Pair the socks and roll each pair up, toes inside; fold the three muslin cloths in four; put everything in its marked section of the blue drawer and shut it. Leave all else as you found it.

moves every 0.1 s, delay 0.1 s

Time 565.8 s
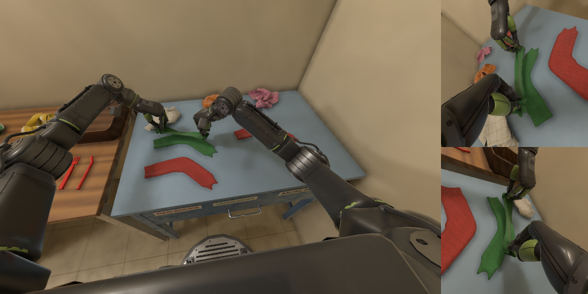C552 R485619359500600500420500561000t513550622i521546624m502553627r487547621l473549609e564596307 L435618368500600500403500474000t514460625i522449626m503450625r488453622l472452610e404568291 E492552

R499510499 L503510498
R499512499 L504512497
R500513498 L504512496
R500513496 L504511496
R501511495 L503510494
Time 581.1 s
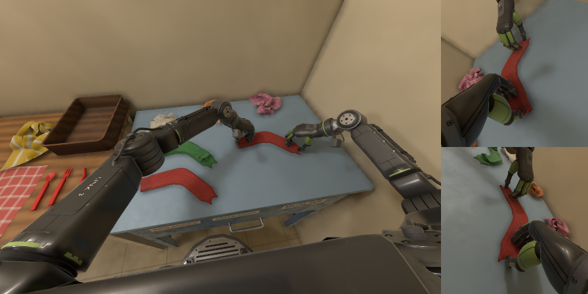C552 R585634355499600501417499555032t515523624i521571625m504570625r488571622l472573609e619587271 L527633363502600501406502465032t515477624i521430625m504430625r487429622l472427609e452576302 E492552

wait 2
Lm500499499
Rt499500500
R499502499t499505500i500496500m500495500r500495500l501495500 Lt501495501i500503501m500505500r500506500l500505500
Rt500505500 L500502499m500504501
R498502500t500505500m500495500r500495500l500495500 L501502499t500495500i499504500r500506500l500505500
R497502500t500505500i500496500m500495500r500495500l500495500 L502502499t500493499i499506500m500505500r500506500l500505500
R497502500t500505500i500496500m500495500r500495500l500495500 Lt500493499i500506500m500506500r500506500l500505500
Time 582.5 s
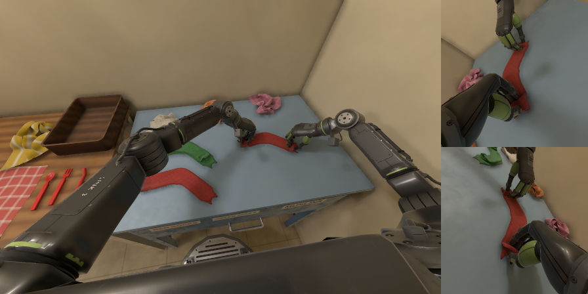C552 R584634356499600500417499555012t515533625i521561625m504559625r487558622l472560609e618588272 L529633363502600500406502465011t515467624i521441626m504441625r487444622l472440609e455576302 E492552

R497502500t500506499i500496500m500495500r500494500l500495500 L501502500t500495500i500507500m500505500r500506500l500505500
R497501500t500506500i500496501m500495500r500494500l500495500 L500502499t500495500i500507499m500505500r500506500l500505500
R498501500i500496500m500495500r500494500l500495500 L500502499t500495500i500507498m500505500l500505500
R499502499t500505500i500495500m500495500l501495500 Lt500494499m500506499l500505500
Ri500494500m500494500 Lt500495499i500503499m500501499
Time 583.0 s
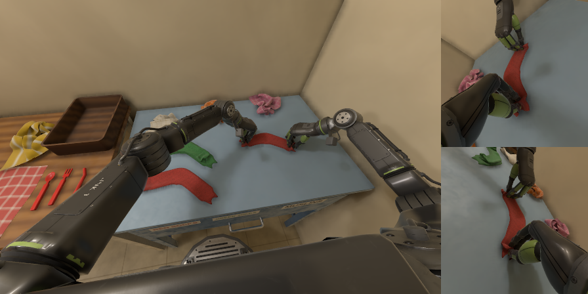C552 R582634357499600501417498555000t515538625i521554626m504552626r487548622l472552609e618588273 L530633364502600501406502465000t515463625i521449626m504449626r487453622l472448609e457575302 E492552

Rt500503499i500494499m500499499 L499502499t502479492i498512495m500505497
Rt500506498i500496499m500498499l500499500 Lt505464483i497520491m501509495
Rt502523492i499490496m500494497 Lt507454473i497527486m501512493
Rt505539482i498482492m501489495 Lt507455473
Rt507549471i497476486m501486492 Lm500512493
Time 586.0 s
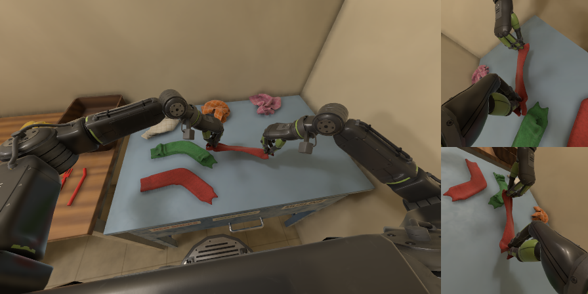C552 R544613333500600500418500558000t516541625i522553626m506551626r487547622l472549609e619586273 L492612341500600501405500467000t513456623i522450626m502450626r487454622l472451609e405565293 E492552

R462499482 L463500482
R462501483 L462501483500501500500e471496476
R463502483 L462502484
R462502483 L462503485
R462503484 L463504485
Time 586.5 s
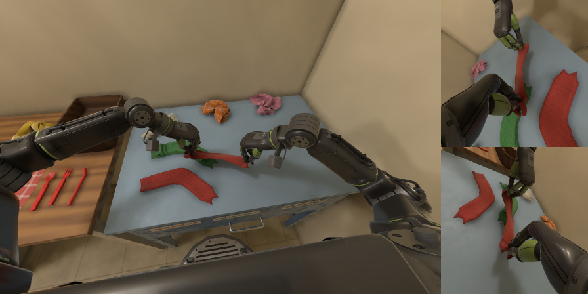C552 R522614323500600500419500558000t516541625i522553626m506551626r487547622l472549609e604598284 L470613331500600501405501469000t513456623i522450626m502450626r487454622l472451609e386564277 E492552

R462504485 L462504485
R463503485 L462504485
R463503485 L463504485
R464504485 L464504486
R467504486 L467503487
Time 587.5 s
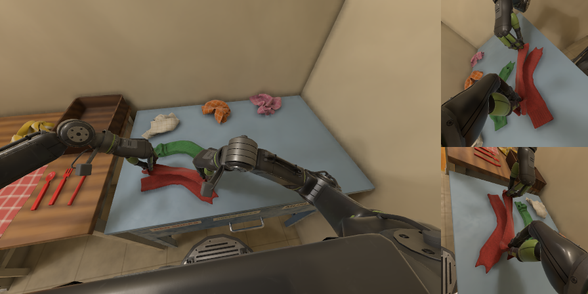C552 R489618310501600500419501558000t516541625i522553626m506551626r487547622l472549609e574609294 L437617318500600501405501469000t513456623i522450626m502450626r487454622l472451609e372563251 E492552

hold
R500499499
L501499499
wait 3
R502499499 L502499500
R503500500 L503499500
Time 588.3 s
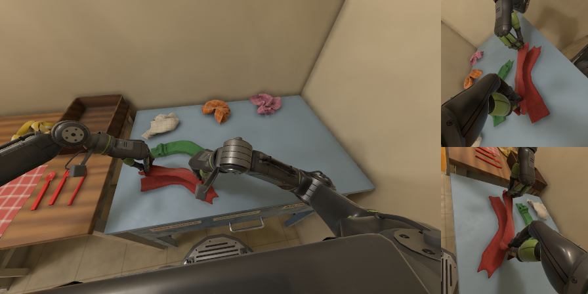C552 R487619309500600500419500558000t516541625i522553626m506551626r487547622l472549609e571610294 L434618317500600500405500469000t513456623i522450626m502450626r487454622l472451609e372562250 E492552

hold
hold
hold
R501500498500501500500 L501500499
R502502498 L501502499
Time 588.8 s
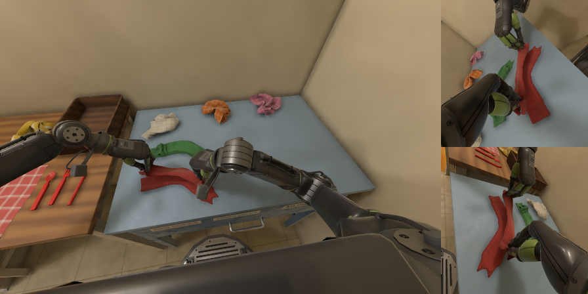C552 R487619309501600500419501559000t516541625i522553626m506551626r487547622l472549609e572610294 L435618318501600500405500469000t513456623i522450626m502450626r487454622l472451609e372562250 E492552

R502504497 L502504498
R502506496 L502506498
R503509495 L502509497501501501500
R503511495500501501500 L502511497
R502511494 L503511496500501500500
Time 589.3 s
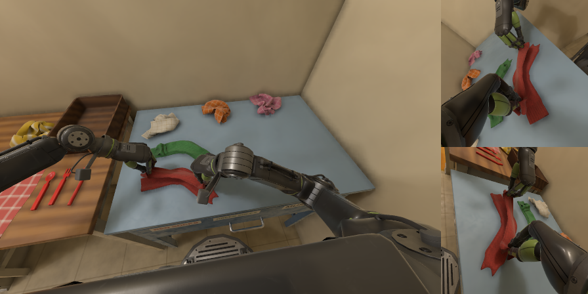C552 R488623307500600500419500559000t516541625i522553626m506551626r487547622l472549609e574612290 L435622317500600501405500469000t513456623i522450626m502450626r487454622l472451609e372564250 E492552

R502511493500501500500 L502511495
R502511494 L502511495
R501510494 L502510494
R501509494 L502508494
R501508494 L501507494
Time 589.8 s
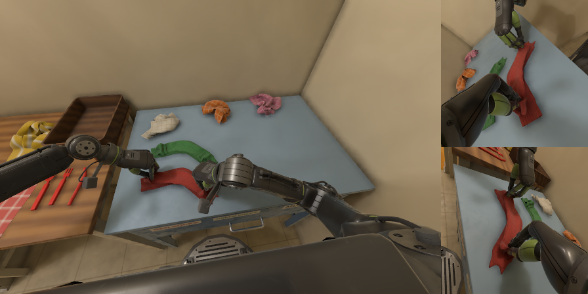C552 R488629305500600500420500560000t516541625i522553626m506551626r487547622l472549609e576614287 L436628315500600500405500470000t513456623i522450626m502450626r487454622l472451609e372565249 E492552

R501506495 L501506494
R501504496 L501504496
R501503497 L501503497
hold
L501500498
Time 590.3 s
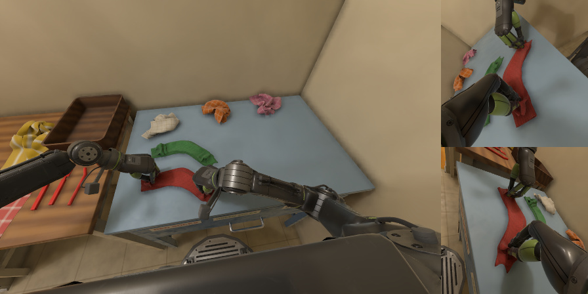C552 R488632303500600500420500560000t516541625i522553626m506551626r487547622l472549609e577615284 L436631313500600500405500470000t513456623i522450626m502450626r487454622l472451609e372566248 E492552

hold
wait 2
R501500499t505541477i497477489m499488494r500503500l499502500 L501500500t507465479i497523488m503510494r500497500l500498500
R501501499t502517491i498495496m498502498r499511501l498511501 L501501500t504488493i499504497m502497498r499489501l498490501
R501502499t500488499i499515500m497518500r499522502l498523501 L501501499t502517501i500481501m501480500r499479501l499478501
R501502499t499477499i501522499m496523500r500522500l500524500 L501501499t502528502i499475500m501474501r500477501l500477500
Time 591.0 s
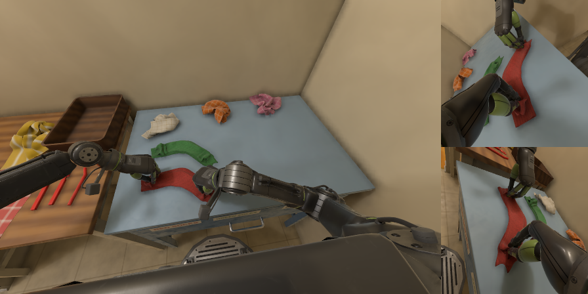C552 R488633303500600500420500560000t515541624i521555626m507553625r487553623l471555610e577615284 L436632313500600500405500470000t513455622i522447626m503446626r487447622l471445610e372566248 E492552

Rt500472500i500522499m497522500r501514499 L500500499t503532502i499476498m502479499r501485499
R503499498t499483500i500513499m499511499r501509498l501509499 L499499499t501517500i499488498m501490499r501491499l501491499
R504499498t500495500i499504500m500503500r500507499l501505499 L498499498t500505500i500497500r500494499l501495499
R503499497 L498499498t499499500m500501500
R503499497i500499500r500502500l501501500 L498499498m500501500
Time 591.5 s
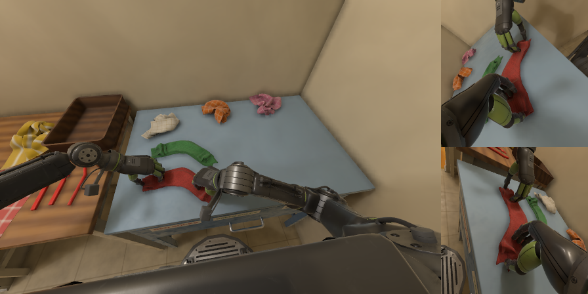C552 R489633302500600500420500560045t515517624i521577625m504577625r487576622l472578609e578615284 L435632312500600500405500470046t515484624i521423625m504423625r487425622l472423609e372566247 E492552

R503499498 L498499499t500499500l500499500
R504499498 L498499499
L498498498
R503500497 L498498498
R503499497 L499499498
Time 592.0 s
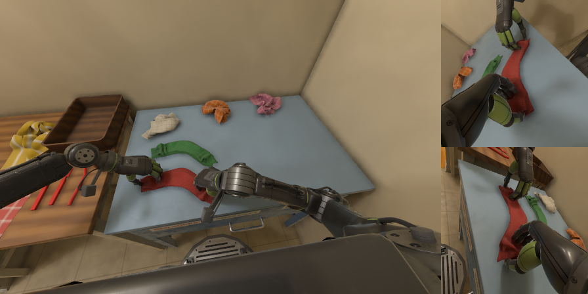C552 R490633301500600500420500560044t515517624i521576625m504576626r487576622l472579609e579615283 L434632312500600500405500470044t515483624i521424626m504424625r487424622l472421609e371566246 E492552

R504499497 L499499499
L499499499
R502499498
hold
hold
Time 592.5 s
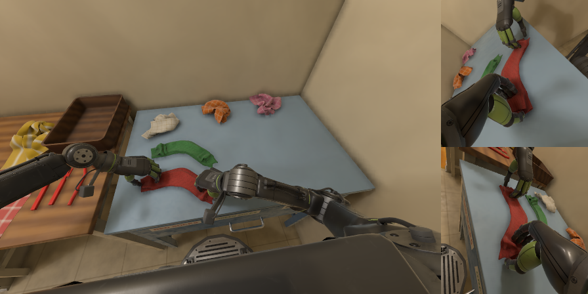C552 R491633301500600500420500560044t515517624i521576625m504576626r487576622l472579609e580615282 L433632312500600500405500470044t515483624i521424626m504424625r487424622l472421609e371566246 E492552

hold
R502498499 L501497499
R502495499 L501494499
R501492500 L501491499
R501490499 L500489499
R501487499 L498486499
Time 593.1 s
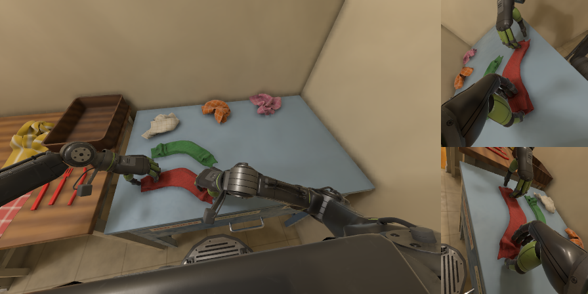C552 R491631300500600500420500560044t515517624i521576625m504576626r487576622l472579609e580615284 L432629311500600500405500470044t515483624i521424626m504424625r487424622l472421609e371565245 E492552

R502485499 L496484499
R502485498 L494483498500501500500
R502485498501500500500 L492481498
R503485498 L489480498
R503486498 L488481497
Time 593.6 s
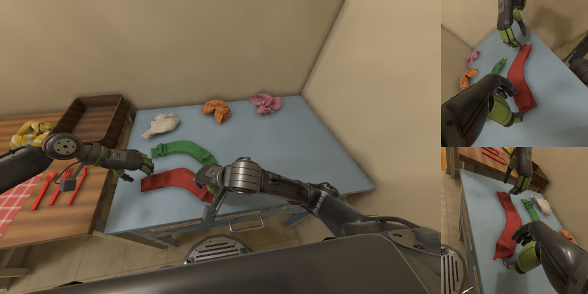C552 R492623300500600501420500560044t515517624i521576625m504576626r487576622l472579609e577613287 L428620311500600501404500471044t515483624i521424626m504424625r487424622l472421609e370561242 E492552

R503489498 L487484497
R502491498 L488488498
R502494498 L490490498
R502495499 L491492498
L494494499
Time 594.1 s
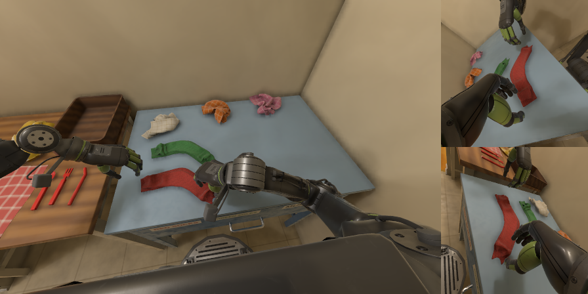C552 R492619300500600501420500560044t515517624i521576625m504576626r487576622l472579609e575612289 L421614310500600500404500471044t515483624i521424626m504424625r487424622l472421609e369559238 E492552

R502498499 L497496499
hold
hold
R501499499
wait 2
R502499500
R503499500 L503499500 B499502500
R504499501 L504499501 B499503500
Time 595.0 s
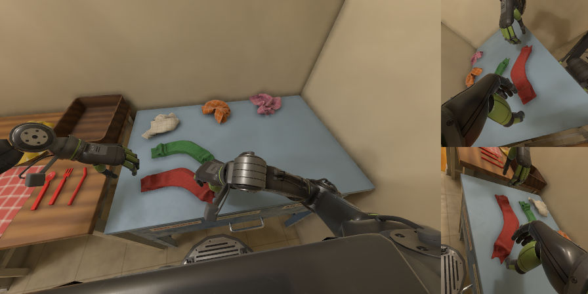C552 R493618300500600501420500560044t515517624i521576625m504576626r487576622l472579609e576612289 L420614310500600500404500471044t515483624i521424626m504424625r487424622l472421609e369559237 E492552

R504499501 L504499502 B498504500
R506499502 L505499503e501499506 B498505500
R507499503 L507498503e501497507 B497507500
R508499504 L508498503e501500506 B497508500
R509500504 L509499504e502501509 B496508500
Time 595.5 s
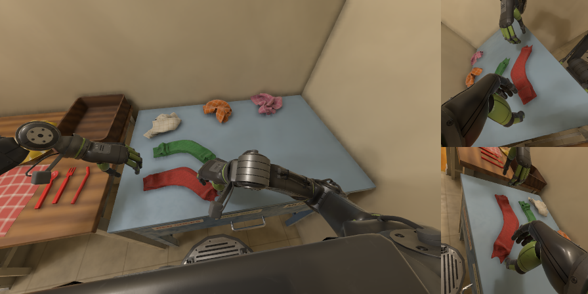C552 R495618301500600500420500560044t515517624i521576625m504576626r487576622l472579609e578612289 L423614311500600500404500471044t515483624i521424626m504424625r487424622l472421609e369558240 E492552

R509499504 L510499504e502502509 B496509500
R511499505 L511498505 B495510500
R511499506 L512499505 B495511500
R512499506 L512499506 B495512500
R513500506 L513499507 B495513500
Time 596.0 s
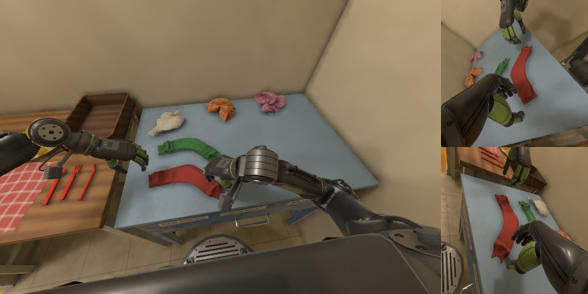C552 R500618304500600500420500560044t515517624i521576625m504576626r487576622l472579609e584610288 L428613314500600500404500471044t515483624i521424626m504424625r487424622l472421609e370559244 E492552

R513500507 L513499508 B494513500
R513499508 L513499507 B494513500
R514499507 L514499507 B493514500
R515500507 L515499507 B493515499
R515499508 L515499507 B493515499
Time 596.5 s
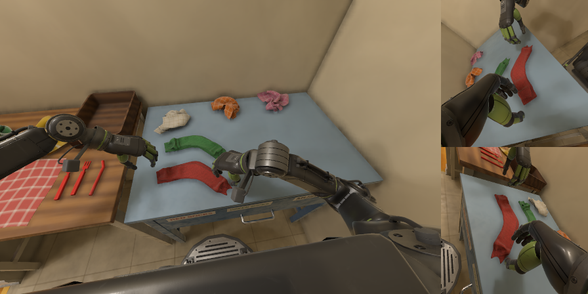C552 R507618309500600500420500560044t515517624i521576625m504576626r487576622l472579609e593606284 L435614319500600500404500471044t515483624i521424626m504424625r487424622l472421609e372561252 E492552

R515499508 L515499508 B494515500
R515499508 L515499509 B493516501
R515500508 L515499508 B493516500
R515500508 L515499507 B493515500
R514499507 L515498507 B493515500
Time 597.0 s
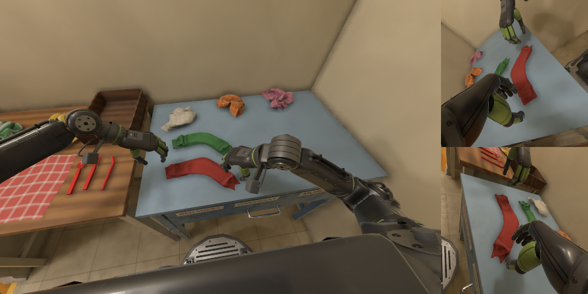C552 R515618313500600500420500560044t515517624i521576625m504576626r487576622l472579609e601602282 L442614323500600500404500471044t515483624i521424626m504424625r487424622l472421609e375563258 E492552

R515499508 L515499509500500501500 B493515500
R514499508 L514499508 B494515499
R513499508 L514499507 B494514500
R513499507 L513499507 B494513500
R513500506 L513499507 B494513500
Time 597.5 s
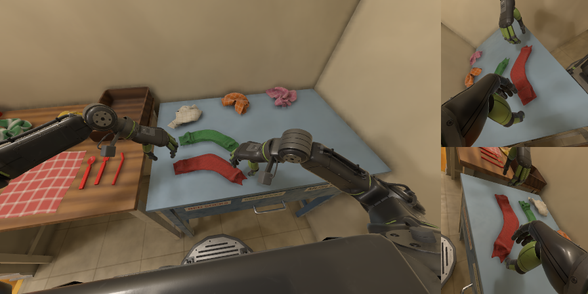C552 R523618318500600500420500560044t515517624i521576625m504576626r487576622l472579609e609597278 L451614329499600500404499471044t515483624i521424626m504424625r487424622l472421609e379564267 E492552

R512499506 L512498506 B494513500
R511499506 L511499506 B495512500
R510499505 L510499505e506498509 B495511500
R510500506 L510499505e506497509 B496510500
R509500505 L509499504 B496509500
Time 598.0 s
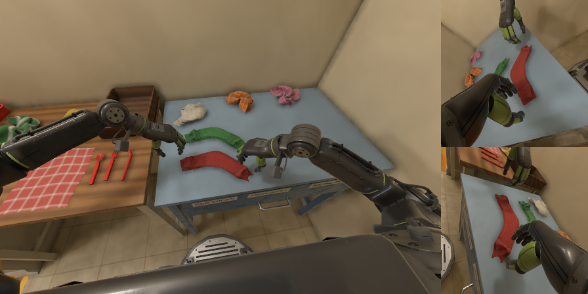C552 R529618322500600500420500560044t515517624i521576625m504576626r487576622l472579609e613593276 L457614332499600500404499471044t515483624i521424626m504424625r487424622l472421609e383564273 E492552

R508499504 L508499504 B496508500
R507499503 L507499503 B497507500
R506499502 L506499502 B497506500
R505499502 L504499502 B498505500
R504499501 L503499501 B498504500
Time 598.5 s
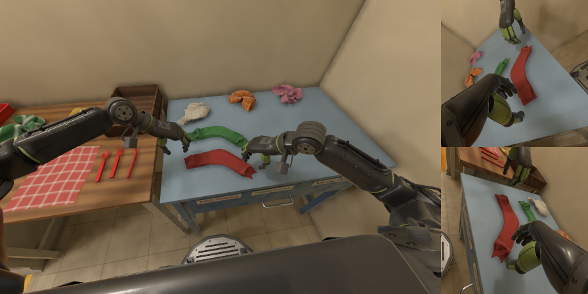C552 R532618324500600501420500560044t515517624i521576625m504576626r487576622l472579609e616591275 L460614335499600500404499471044t515483624i521424626m504424625r487423622l472421609e386565276 E492552

L503499501 B499503500
R501499500
hold
hold
hold
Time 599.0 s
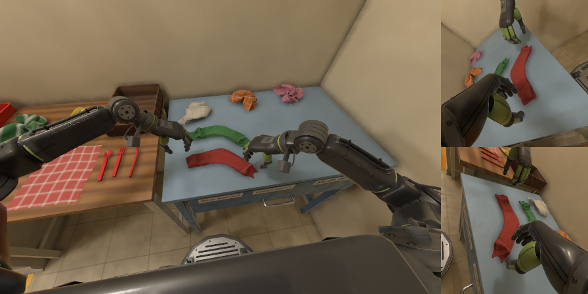C552 R533618325500600500420500560044t515517624i521576625m504576626r487576622l472579609e617590274 L461614335499600500404499471044t515483624i521424626m504424625r487424622l472421609e386565277 E492552

R500499499
hold
hold
R499501500501500501500t500502500i500499500m500499499r500499500l500499500
R498504500502501502500t500507499i500497500m500497499
R497508501503501504500t500503500i500499500m500499500
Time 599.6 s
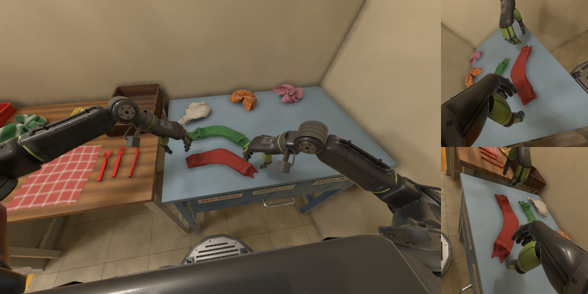C552 R533619325499600501420498560043t515518624i521576625m504575625r487576622l472578609e616590274 L461614335499600500404499471044t515483624i521424626m504424625r487424622l472421609e386565276 E492552

R495511502504501505500t500499500
R495514502504502505500
R495515502503501505500
R497515501502501504500
R498514500502501502500
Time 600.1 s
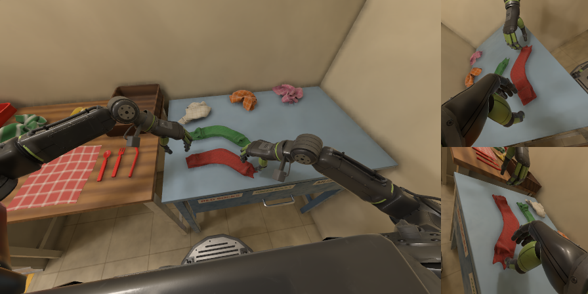C552 R530626327490599507422488561041t515519624i521575625m504575625r487576622l472578609e617593269 L461614335499600500404499471044t515483624i521424626m504424625r487424622l472421609e386565277 E492552

R499512500
R500509499
R500506499
R500503499
hold
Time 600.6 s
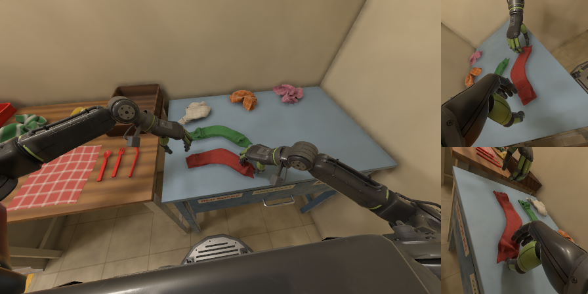C552 R530632327489599509423486562041t515519624i521575625m504575625r487576622l472578609e616596266 L461614335499600500404499471044t515483624i521424626m504424625r487424622l472421609e386565277 E492552

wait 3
R499499499
hold
R499499499
hold
R499499499
hold
hold
R500500499
R500501500
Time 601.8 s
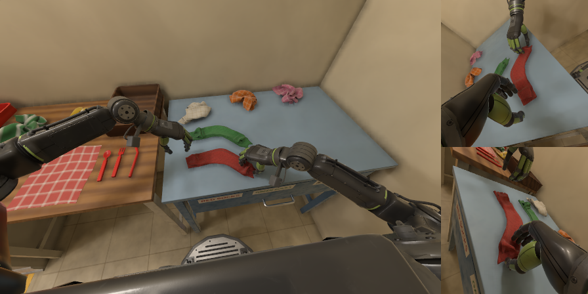C552 R530632327489599509423486562041t515519624i521575625m504575625r487576622l472578609e616596266 L461614335499600500404499471044t515483624i521424626m504424625r487424622l472421609e386565277 E492552

R500501500
R499501499
R499501499
R500502499
R500502499
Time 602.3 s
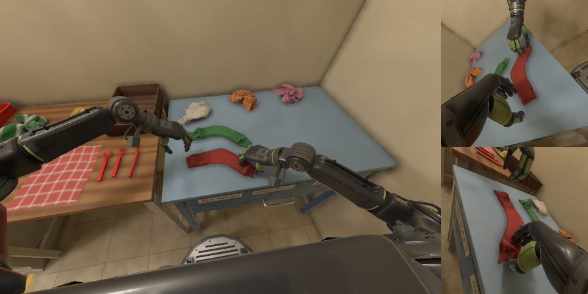C552 R530634327489599509423486562041t515519624i521575625m504575625r487576622l472578609e616597266 L461614335499600500404499471044t515483624i521424626m504424625r487424622l472421609e386565277 E492552

hold
R500501499
R500502499
hold
Rt500499501
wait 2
R499502500t500505500i500496500m500495500r500495500l500496500
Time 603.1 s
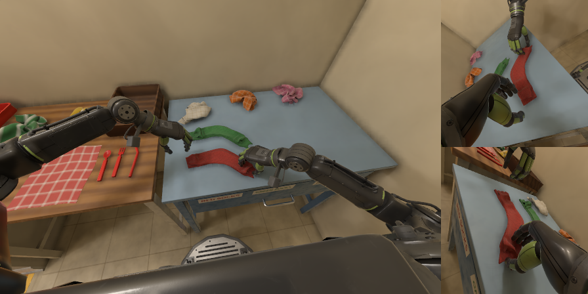C552 R530634327490599509422487562041t515519625i521575625m504575625r487576622l472578609e616597266 L461614335499600500404499471044t515483624i521424626m504424625r487424622l472421609e386565277 E492552

hold
R499501500i500496500m500495500r500495500l500496500
R498501501t501505500i500496500m500495500r500495500l500495500
Ri500496500m500495500r500495500l500495500
R498500500t500504500i500496500m500495500r500495500l500495500
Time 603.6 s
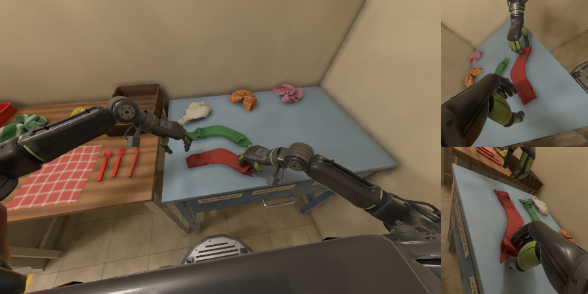C552 R529634328490599509422487562028t515525624i521569625m504567625r487567622l472570609e615598266 L461614335499600500404499471044t515483624i521424626m504424625r487424622l472421609e386565277 E492552

R498500500t500504500i500496500m500495500r500495500l500495500
R498501501t500504500i500496500m500495500r500495500l500494500
R498501501t500504500i500496500m500495500r500495500l500494500
Rt500504500i500496500m500494500r500495500l501494500
R498501500t500504500i500496500m500494500r500495500l501494500
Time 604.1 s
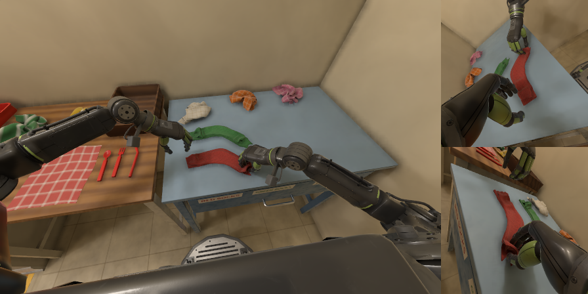C552 R528634329490599509423486562015t514531624i521563625m504559626r487560622l472562609e614598267 L461614335499600500404499471044t515483624i521424626m504424625r487424622l472421609e386565277 E492552

R498501501t501505500i500496500m500494500r500495500l500494500
Rt501505500i500496500m500494499r500495500l500494500
R499501500t500505500i500495500m500494499r500495500l500494500
R499501500t500505500i500495500m500494499r500495500l500494500
Rt500505500i500495500m500494500r500495500l500495500
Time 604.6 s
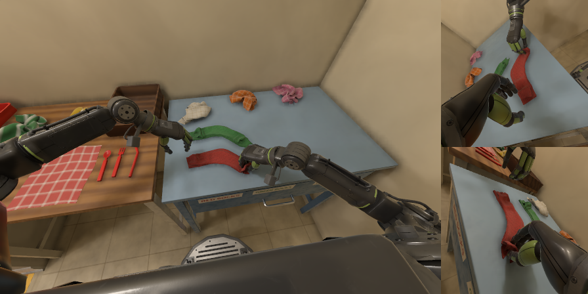C552 R527635329489599509423486562003t515536625i521556625m504553626r487552622l472552610e613599268 L461614335499600500404499471044t515483624i521424626m504424625r487424622l472421609e386565277 E492552

Rt500507500i500495500m500494500r500495500
Rt500503499i500494500m500499499
Ri500493499
Rt500507498i500495499m500496498
Rt502523493i499490496m501491497
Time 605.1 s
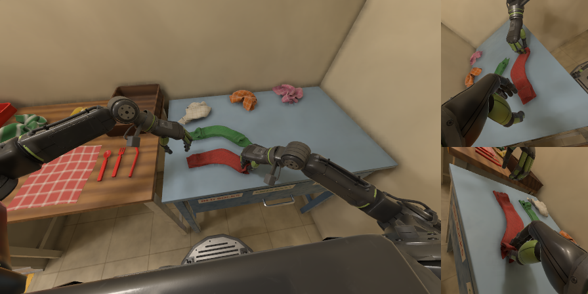C552 R527634329489599509423486562002t515535625i522552626m504552626r487548622l472549610e613599268 L461614335499600500404499471044t515483624i521424626m504424625r487424622l472421609e386565277 E492552

Rt504538482i498483491m501487494
Rt507548472i497476487m502484492
Rm503484491
Rm504485492
hold
R500499499
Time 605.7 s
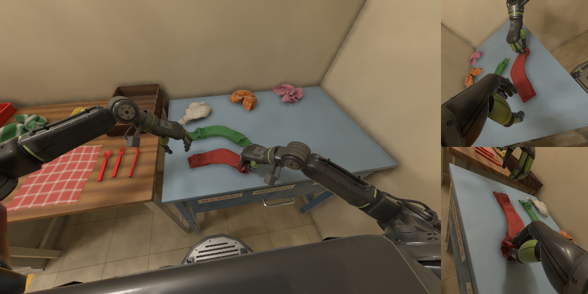C552 R527634329489599509423486562000t515539625i521554626m503551627r487547622l472549610e613599268 L461614335499600500404499471044t515483624i521424626m504424625r487424622l472421609e386565277 E492552

R499499499499500499500i497473486m502484491
R498498499498500498500
R498495500497500497500
R498491500495500495500
R497489501494500493500
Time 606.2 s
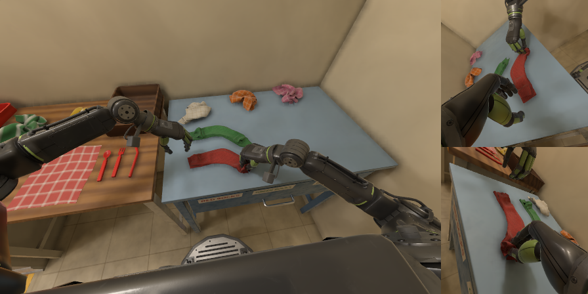C552 R527633329493600505422491562000t516540625i522554626m504551627r487547622l472549610e611599272 L461614335499600500404499471044t515483624i521424626m504424625r487424622l472421609e386565277 E492552

R496489502494499492500
R495491503492499491500
R495493504491500489500
R494494504491500488500
R493496504490500487500
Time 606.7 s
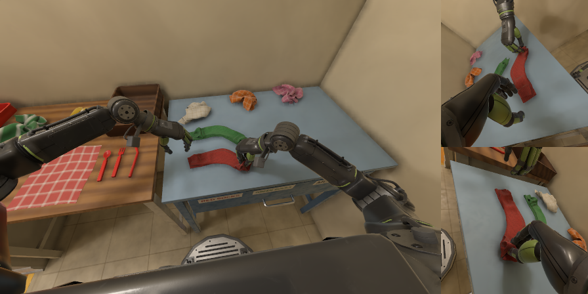C552 R526629331508599492422511562000t516540625i522554626m504551627r487547622l472549610e603599283 L461614335499600500404499471044t515483624i521424626m504424625r487424622l472421609e386565276 E492552

R493497504490500487500
R493498504490499487500
R494500504490499487500
R494502504490500487500
R493503504490500487500e475488522
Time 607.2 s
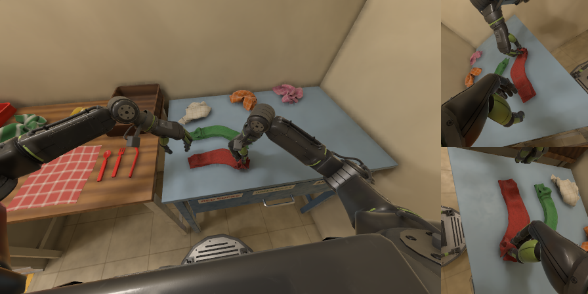C552 R523628332532591474428541556000t516540625i522553626m504551627r487547622l472549610e588597298 L461614335499600500404499471044t515483624i521424626m504424625r487424622l472421609e386565276 E492552

R494503504492500489500e481483521
R496503503493500491500e486483518
R497503501495500493500e489486513
R498502501497500496500
R499501500498500498500e495494505
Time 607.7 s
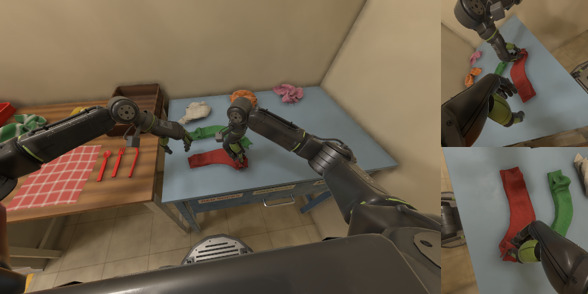C552 R521630334549578461439562549000t516540625i522553626m504551627r487547622l472549610e578590308 L461614335499600500404499471044t515483624i521424626m504424625r487424622l472421609e387565276 E492552

R500500499
hold
hold
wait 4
R501500500
hold
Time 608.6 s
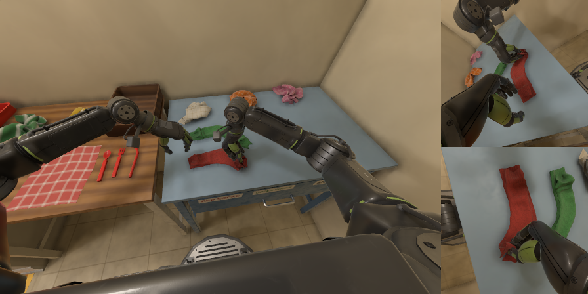C552 R521630334550577460440564548000t516540625i522553626m504551627r487547622l472549610e577588309 L461614335499600500404499471044t515483624i521424626m504424625r487424622l472421609e386565276 E492552

R501499499
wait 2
R499499500
R497499502500499499500e495494505
R494499503499499498500e492490508
R492499504499500498500e489491508
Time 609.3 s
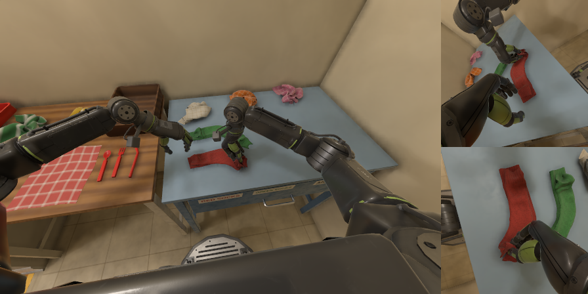C552 R520630335551576460440565547000t516540625i522553626m504551627r487547622l472549610e576586311 L461614335499600500404499471044t515483624i521424626m504424625r487424622l472421609e386565276 E492552

R494499504499500498500e490494506
R496499502
R499499500
hold
hold
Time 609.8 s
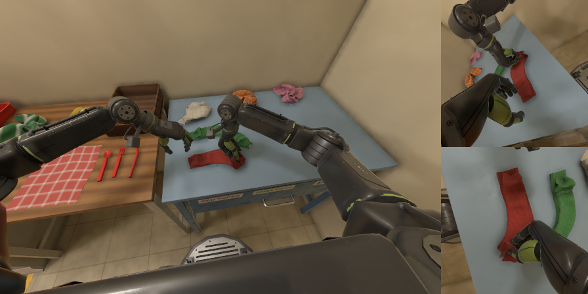C552 R517630337553574459442567546000t516540625i522553626m504551627r487547622l472549610e573585312 L461614335499600500404499471044t515483624i521424626m504424625r487424622l472421609e387565276 E492552

R499498501t505540477i497477489m501487493r500502500l500501500
R497498502t502520490i499493495m500500496r500508500l499507500
R497497502t500493499i499512500m500517501r499518501l499519501
R497497501t499483500i499514499m502515499r500520500l500520500
R497497501t499478501i499515499m502517499
